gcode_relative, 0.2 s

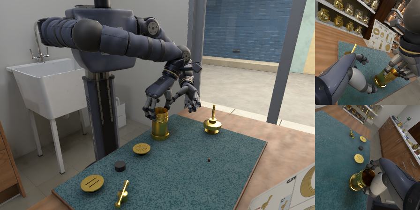R 488 -12 902, 1 -1 -100, 0 -100 1, 48, tips 6 15 123, 26 78 125, 6 79 125, -10 43 56, -22 42 51. L 465 109 900, 19 -89 -41, -98 -20 0, 82, tips 15 2 124, 24 -95 125, 6 -95 125, -10 -40 66, -21 -39 59. Camera 1012 -408 1214, -74 55 -39, 60 80 -1

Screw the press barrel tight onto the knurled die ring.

T1 G91 G1 X-0.1 Y0.4 Z0.2 A0.0 B0.0 C-1.0 S33.9
T1 M100 (thumb) -2.6 -1.0 0.1
T2 G91 G1 X0.0 Y0.0 Z0.0 A0.0 B0.0 C0.0 S82.3
